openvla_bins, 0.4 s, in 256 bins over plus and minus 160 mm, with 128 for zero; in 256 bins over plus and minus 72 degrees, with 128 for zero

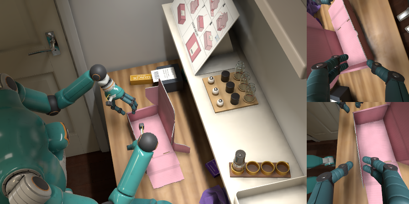R -56 185 1733, -16 17 97, 97 -14 18, 22, tips 0 -20 145, 12 19 146, -12 19 146. L -113 40 1858, 50 70 51, -82 21 53, 43, tips 0 30 145, 12 -30 146, -12 -31 146. Base. Camera 1595, -6 -62 -79

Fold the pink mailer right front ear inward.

125 133 123 132 135 134 53 128 127 128 128 130 128 128 130 128 133 144 125 108 98 128 52 128 123 127 128 132 128 128 132 128 128 128 128
